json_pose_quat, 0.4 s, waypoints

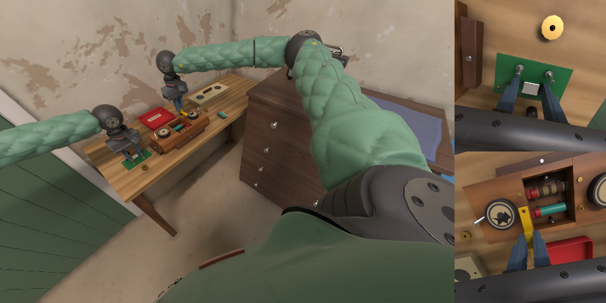R 826 -145 110, -1 0 -100, -38 93 0, 11. L 707 119 17, 0 1 -100, -38 93 1, 36. Base. Head -28 49. Camera 132 -37 545, 57 -32 -76, -48 -88 0
{"right": {"position": [0.826, -0.145, 0.110], "rotation": [0.004, 0.192, -0.981, -0.001], "gripper": 0.011}, "left": {"position": [0.707, 0.119, 0.017], "rotation": [0.001, -0.192, 0.981, 0.003], "gripper": 0.036}, "base": [0.000, 0.000, 0.000], "head": [-0.497, 0.848]}

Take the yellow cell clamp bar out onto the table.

{"right": {"position": [0.929, -0.202, 0.092], "rotation": [0.001, 0.192, -0.981, 0.001], "gripper": 0.000}, "left": {"position": [0.714, 0.097, 0.088], "rotation": [0.003, -0.136, 0.991, 0.000], "gripper": 0.067}}
